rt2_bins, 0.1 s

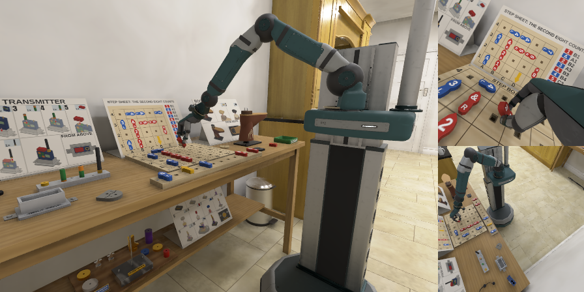R 300 -609 55, 27 -1 -96, -1 -100 1, 6, tips 15 32 124, 16 60 126, 7 45 62. Base. Camera 947 215 250, -72 -66 -21, -67 74 1

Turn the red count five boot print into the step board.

0 128 128 125 128 128 128 255 128 128 128 128 128 128 128 128 128 128 128 128
